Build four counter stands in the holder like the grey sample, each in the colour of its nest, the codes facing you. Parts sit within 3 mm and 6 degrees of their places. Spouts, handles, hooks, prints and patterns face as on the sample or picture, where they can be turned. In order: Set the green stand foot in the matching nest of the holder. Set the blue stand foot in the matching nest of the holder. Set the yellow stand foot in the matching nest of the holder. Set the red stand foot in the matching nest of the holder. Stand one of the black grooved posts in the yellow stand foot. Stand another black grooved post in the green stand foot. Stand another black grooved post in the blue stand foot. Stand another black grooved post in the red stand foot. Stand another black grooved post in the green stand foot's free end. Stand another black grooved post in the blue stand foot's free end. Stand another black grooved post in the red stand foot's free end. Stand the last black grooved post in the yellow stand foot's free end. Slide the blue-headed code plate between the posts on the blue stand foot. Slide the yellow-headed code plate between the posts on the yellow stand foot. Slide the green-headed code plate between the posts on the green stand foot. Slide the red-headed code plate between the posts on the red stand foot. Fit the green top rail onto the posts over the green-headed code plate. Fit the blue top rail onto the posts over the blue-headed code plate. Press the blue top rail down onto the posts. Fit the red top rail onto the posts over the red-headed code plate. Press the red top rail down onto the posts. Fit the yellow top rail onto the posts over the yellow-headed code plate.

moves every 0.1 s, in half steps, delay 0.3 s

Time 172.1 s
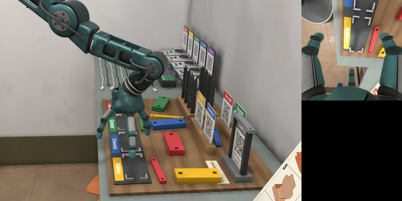C521 R485628497500600500596500472148t500416653i573542653m427542653e443545509

hold
R509500501500492496500
R523498500498480487500
R535494499496464479500
R542488503495452472500
R542480508492444470500
R534472508488442472500
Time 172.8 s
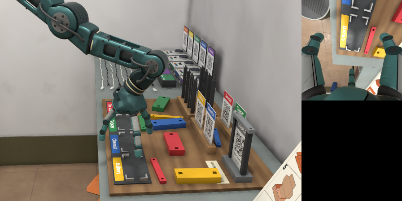C521 R489627496507600500598493482148t500416653i573542653m427542653e442546510

R523464508484442475500
R512456511482440478500
R499450513479442481500
R486444513478446483500
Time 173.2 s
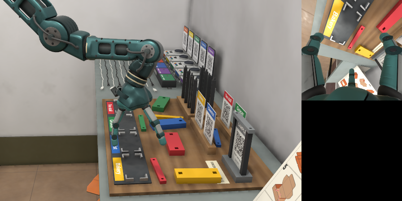C521 R497622498527596500593473524148t500416653i573542653m427542653e435557515

R471440511475448488500
R460436509471450490500
R448434507470454492500
R434432503470458496500
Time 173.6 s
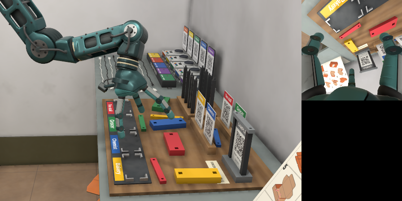C521 R496611500540592500570470565148t500416653i573542653m427542653e423567521

R428434500470464499500
R428440498472470500500
R437452496477478500500
R454466496484486500500
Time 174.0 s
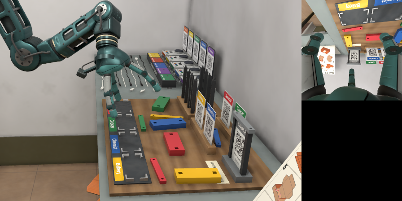C521 R484596501545589494542485589148t500416653i573542653m427542653e410575525

R474480497491494499500
R491494499497498501500
R500500500
hold
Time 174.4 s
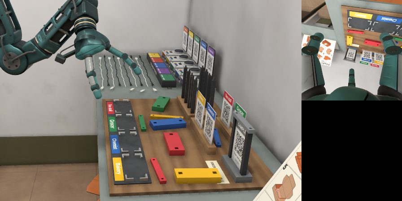C521 R471586500546588487528499596148t500416653i573542653m427542653e400579527

hold
B500500502
B500500509
B500500518
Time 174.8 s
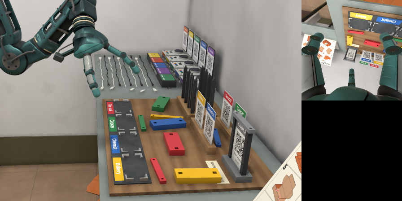C521 R471586500546588487528500596148t500416653i573542653m427542653e400579527

B500500527
B500500535
R501500503 B500500543
B500500550
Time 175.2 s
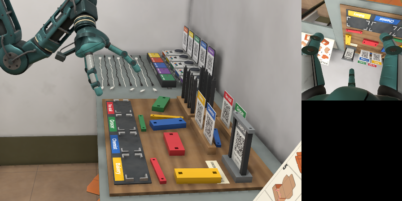C521 R472586504546588488525500597148t500416653i573542653m427542653e400579529

B500500556
B500500563
B500500568
R499500502 B500500572
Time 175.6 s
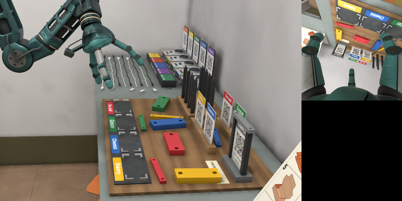C521 R475586521548588495511500599148t500416653i573542653m427542653e400579534

B500500576
B500500579
B500500581
R500500500500498500500 B500500582
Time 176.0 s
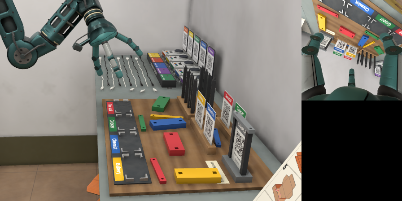C521 R475586546548588505490500600148t500416653i573542653m427542653e399579543

B500500582
B500500581
B500500579
B500500575
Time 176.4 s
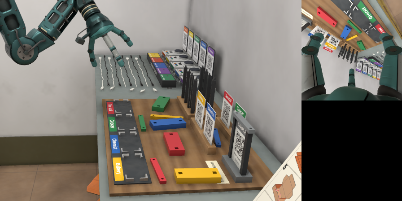C521 R468586575545588517465500594148t500416653i573542653m427542653e396579554

B500500572
B500500567
B500500562
B500500555
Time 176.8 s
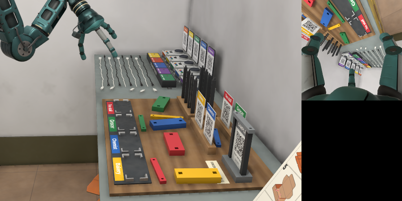C521 R455586601540588527444500583148t500416653i573542653m427542653e390579562

B500500549
R501500498 B500500541
B500500534
B500500525
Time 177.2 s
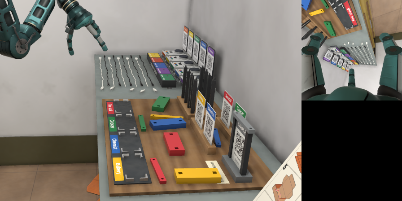C521 R442586618534588534430500571148t500416653i573542653m427542653e384579568

R501500498500502500500 B500500516
R503500499 B500500508
B505500502
B517500499
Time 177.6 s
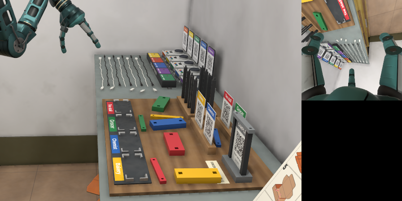C521 R433586625531588537424500565148t500416653i573542653m427542653e380579571

B532500499
B545500499
B553500500
B558500500
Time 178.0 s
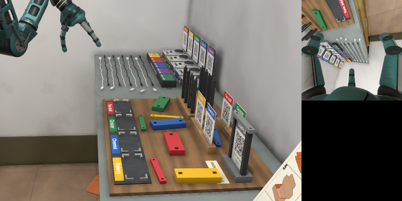C521 R435585628531587537424500565148t500416653i573542653m427542653e381579574

B558500500
B553500499
B544500499
B532500500
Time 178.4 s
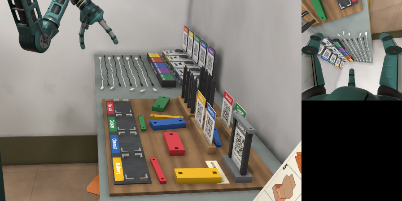C521 R452587648531588537424500565148t500416653i573542653m427542653e396579591

B517500500
B505500497
B500500489
B501500477
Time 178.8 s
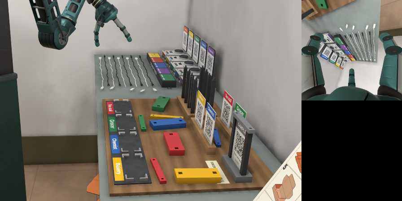C521 R463587661531588536424500565148t500416653i573542653m427542653e408579606

B503500464
R506502501 B505500453
B506500444
B507500436
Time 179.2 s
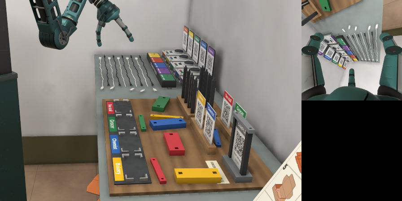C521 R466586657533588535427500568148t500416653i573542653m427542653e411579606

R499500497 B507500430
B507499426
B507499423
B507499423
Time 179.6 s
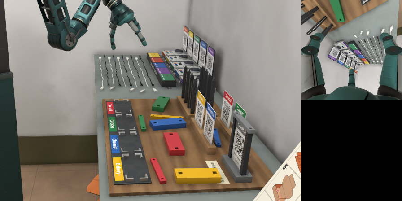C521 R484586644538588529440500580148t500416653i573542653m427542653e418579603

R502500501 B507499425
B507499429
B506499435
B505499443
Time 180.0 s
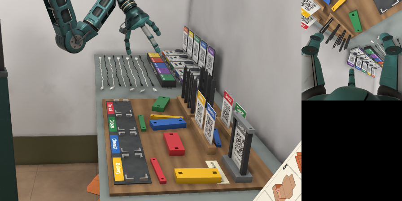C521 R500586621544588519460500592148t500416653i573542653m427542653e427579597

B504500452
B504500462
B503500473
R501500503 B502500485
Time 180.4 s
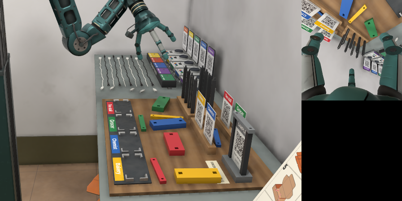C521 R510586599547588511478500598148t500416653i573542653m427542653e434579590

R500500504
hold
hold
hold
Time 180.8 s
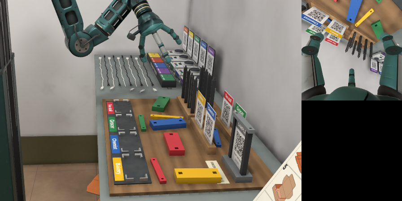C521 R513586592547588507485500599148t500416653i573542653m427542653e436579586

hold
hold
Rt500499499i501501499m499501499
Rt500493496i506504496m494504496
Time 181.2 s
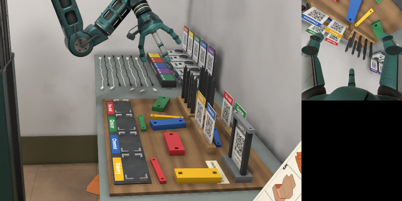C521 R512586592547588507485500599148t500416653i573542653m427542653e436579586

Rt500484490i514508491m486508491
Rt500479486i519511487m481511487
Rt500483487i517510488m483510488
Ri510506492m490506492
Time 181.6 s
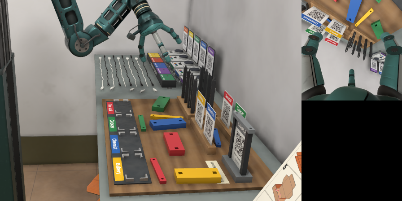C521 R512586592547588507485500599148t500412650i576544651m424544651e436579586

hold
hold
hold
R496518514t500508507i495497503m505497503
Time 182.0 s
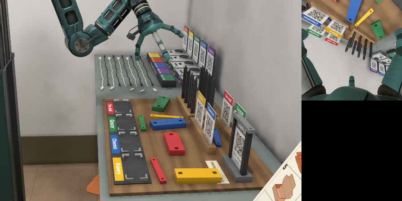C521 R512586592547588507485500599148t500392636i594554638m406554638e436579586

R496538530500500504500t500513511i490494507m510494507
R494562550498498511500t500512510i489494508m511494508
R494578563496496519500t500511507i490494507m510494507
R492586569495494529500t500504502
R494588570495492536500t500503502i495497504m505497504
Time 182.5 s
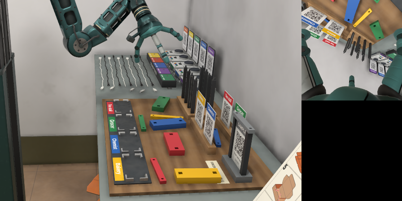C521 R512590595546588507485500599148t500398641i590552640m410552640e435579587

R495584569495492536500t500501501
R495580564496494535500t500502502
R495574557498494531500t500504501i493496503m507496503
R495568553497494529500t500501500i499500500m501500500
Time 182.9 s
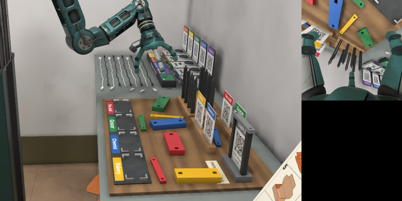C521 R510609610527596505481500598148t500407648i581547647m419547647e438578592

R494562550498494524500
R494560547499496518500
R494558543499496513500
R494554538499498509500
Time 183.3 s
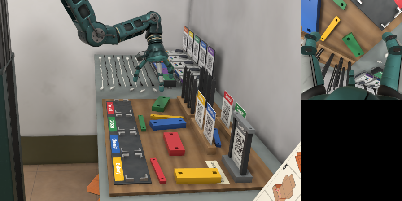C521 R508625623503600503477498597148t500411649i576544650m424544650e448572601

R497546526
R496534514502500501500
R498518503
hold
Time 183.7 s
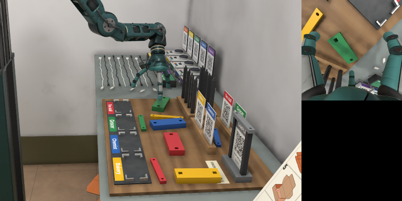C521 R507638632492600502475496597148t500410649i578545649m422545649e456564610

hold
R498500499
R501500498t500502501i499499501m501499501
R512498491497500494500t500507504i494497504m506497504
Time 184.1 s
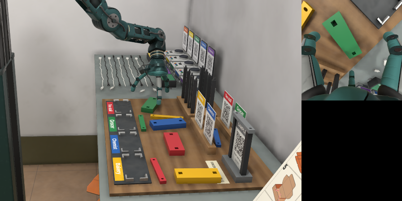C521 R507643634492600503475495597148t500410649i578545649m422545649e458561612

R527496481496500484500t500511504i491495504m509495504
R533498475495500476500t500510503i490494503m510494503
R530500476493500473500t500507501i491495501m509495501
R519506483493500480500i490494500m510494500
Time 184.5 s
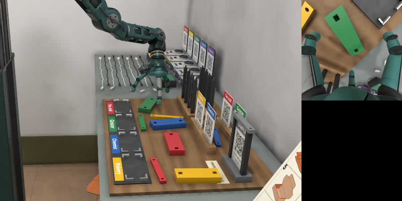C521 R508643633493600502475497597148t500412650i577544650m423544650e458562612

R508512493t500503500i491495500m510495500
R504510498499500497500t500507500i491495500m510495500
Rt500509500i490494500m510494500
Rt500509500i490494500m510494500
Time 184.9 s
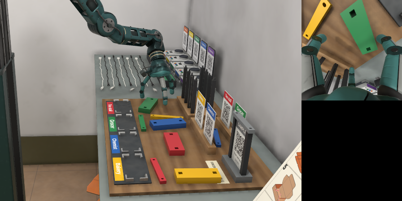C521 R514643629510599497475505597134t500423653i564537653m436537653e454565609

Rt500508500i490494500m510494500
Rt500508500i496498500m504498500
Rt500508500i496498500m504498500
Rt500509500i497498500m503498500
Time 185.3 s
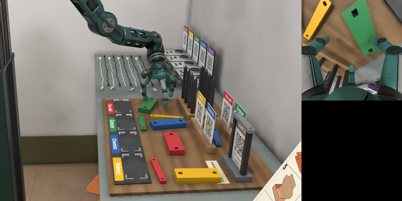C521 R515644628511599497475506597110t500432653i553530653m448530653e455565609

Rt500509500
Rt500503499i493496499m507496499
Rt500497500i499500500m501500500
Rt500501500
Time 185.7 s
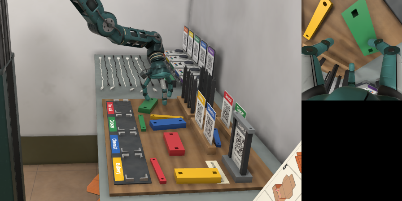C521 R514644628511599497475506597094t500442653i547527653m454527653e455565609

Rt500503500i502501500
R490498497501502503500
R474496492502502508500
R464494486504502514500
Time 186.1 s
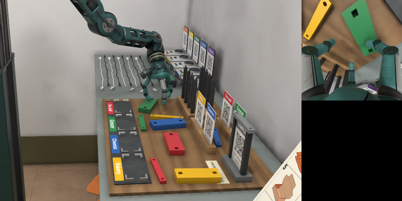C521 R514644628511599497475506597088t500444653i544525653m457525653e455565609

R461496484504502516500
R469502489504502514500
R486510496
R497512498
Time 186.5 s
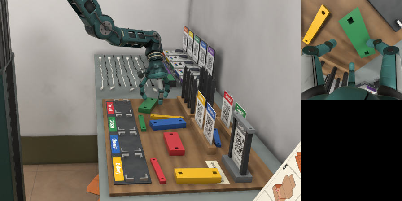C521 R510643627506600498476503597087t500448653i544526652m456526653e452568606

hold
hold
hold
R500510500
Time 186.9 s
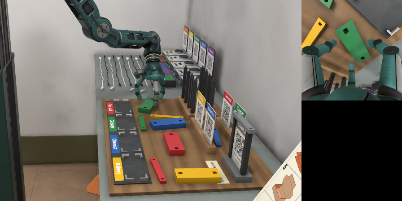C521 R505645625500600500477500597087t500448653i544526652m456526653e450569605

R502522501
R502524501500498500500
R500520500t500503500i498499500m502499500
R500514500t500508500i493496500m507496500
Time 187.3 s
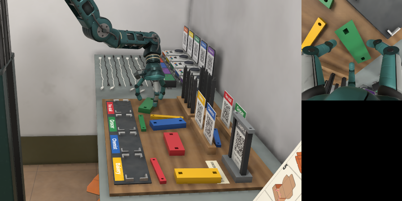C521 R505646625500600500477500597087t500448653i544526652m456526653e451569605

R500508500t500512500i490494500m510494500
Rt500512500i490494500m510494500
Rt500512500i501501500m510494500
Rt500502499i496498499m504498499
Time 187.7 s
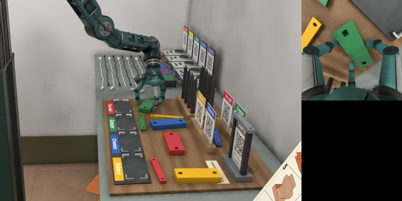C521 R506650625500600500476500597082t500451653i543525652m458525653e452568606

Rt500506497i488493497m509495497
Rt500510496i480489495m512493495
R500496500
R498478496
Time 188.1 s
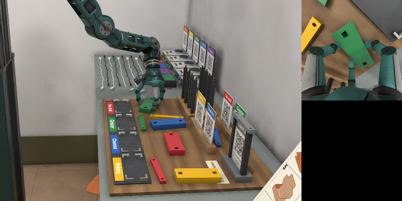C521 R506651625500600500476500597065t500461653i540523653m468518653e452567606

R494460487t500509498
R482456462
R470462436
R456478412500498500500
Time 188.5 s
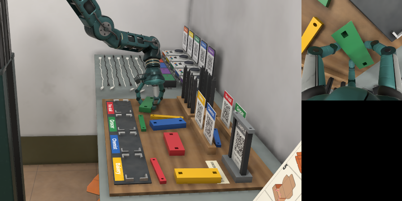C521 R505649625500600500476500597062t500462651i538522652m470517651e451568605

R449492397500490500500
R446500389500470500500
R447506391500450500500
R451508400500448500500
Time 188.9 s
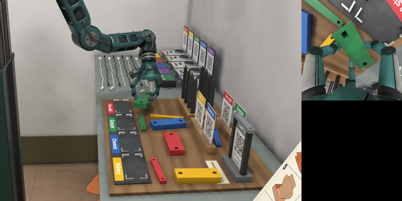C521 R499641613500600500475500597062t500462652i538522652m470517651e440577594

R458510416498460499500
R471516442498478499500
R484518468498492499500
R494512487
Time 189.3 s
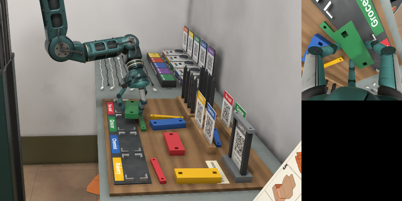C521 R488642589500600501447499585061t500462652i538522652m470517651e418583579

R498504496
hold
hold
R501504498498502503500
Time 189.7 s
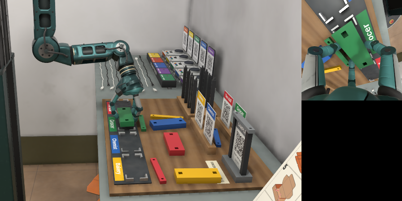C521 R483645580500600500439500579061t500462652i538522652m470517651e409583576

R504508498497504505500
R504506498
R503504499
R498508499
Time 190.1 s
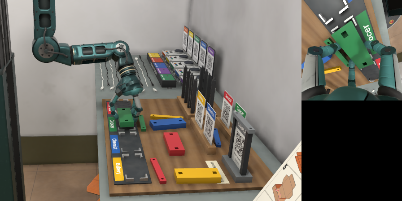C521 R483645580499600499440500580061t500462652i538522652m470517651e410583576

R498510499
R500510500
R502508501
R500506500
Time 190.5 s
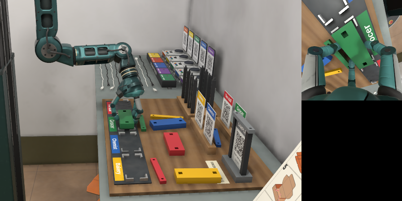C521 R484647580498600499441500580061t500462652i538522652m470517651e411583576

R500504500
hold
hold
hold
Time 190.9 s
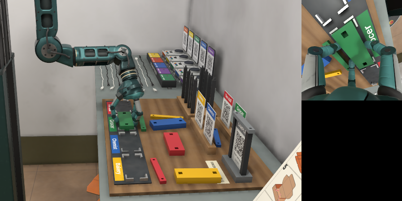C521 R484649580498600499441500580061t500462652i538522652m470517651e411583576

R500500500t500507498i484491496m508496497
R500502500t500501500i491495499m501500500
Rt500493501i499500500m492505501
Rt500491501i503502500m489506502
Rt500491500m488507501
R500498500t500494500i503502500
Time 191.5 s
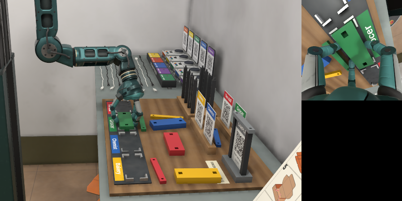C521 R483649580498600499441500580063t500461652i539522652m469518651e411583576

R500480500t500498500i501501500m498501500
R505462499t500497500i502501500m498501500
R527462497502494501500t500497500i503502500m498501500
R552470498502482501500
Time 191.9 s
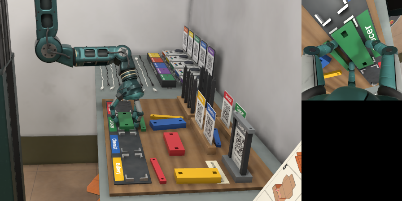C521 R483649580498600499441500580080t500452652i542524652m458524652e411583576

R577480498501462498500
R593490495501444498500
R595496495503436499500
R594498494501436498500
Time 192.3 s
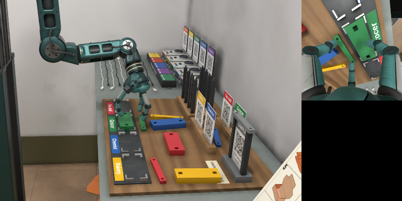C521 R491641579498600499433499574085t500449652i544525652m456525652e415583577

R586504494502446497500
R576510495502462497500
R552518498501478498500
R526524499
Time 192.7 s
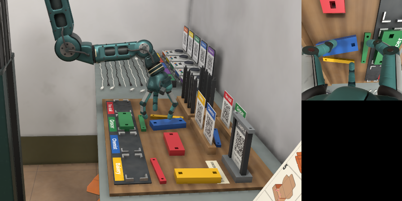C521 R512641578499600500407499536086t500449652i544526652m456525652e429581579

R507516500
R500504500
hold
hold
